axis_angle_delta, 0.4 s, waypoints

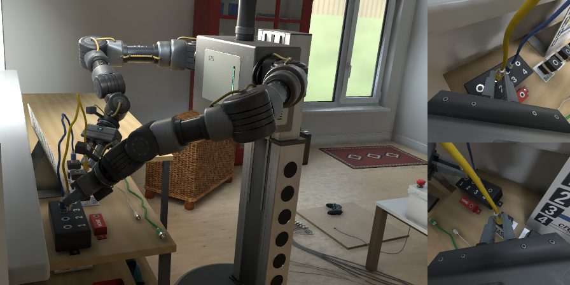R 560 -28 122, 59 45 -67, 60 -80 0, 16. L 664 179 106, 45 -60 -66, -80 -60 0, 16. Base. Camera 950 1274 601, -51 -81 -29, -85 52 7

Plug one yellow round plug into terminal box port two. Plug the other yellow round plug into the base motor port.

right position: 1.3 0.0 -1.2; rotation: 0.71 -0.64 0.29 1.2; gripper: 0.0
left position: 0.8 -0.3 -1.1; rotation: -0.70 -0.16 0.70 0.5; gripper: 0.0
base: 0.0 0.0 0.0
